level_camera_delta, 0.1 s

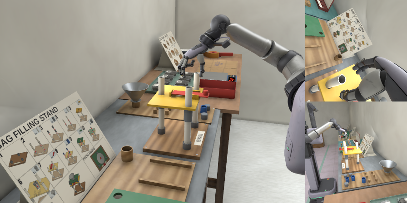R 143 296 1013, 0 100 0, -99 0 -10, 51, tips 13 7 105, 20 71 105, 6 71 105, -8 34 55. Base. Camera 617, 0 37 93, 100 1 0

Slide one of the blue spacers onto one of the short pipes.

R500500500500500500501t500500500i500500500m500501500r500500500 B500452499
